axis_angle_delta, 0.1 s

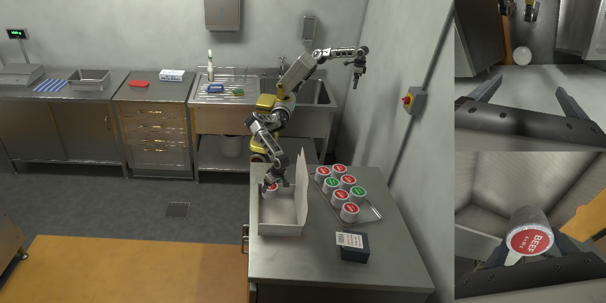R 105 -645 107, -25 15 -96, -52 -86 0, 82. L 461 214 362, 0 0 -100, 0 100 0, 110. Base. Camera 308 -1984 1308, -25 77 -59, 95 31 0

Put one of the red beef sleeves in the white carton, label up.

right position: 0.0 0.1 -2.8; rotation: -1.00 0.10 -0.03 0.1; gripper: 7.9
left position: 0.0 0.0 0.0
base: 0.0 0.0 0.0
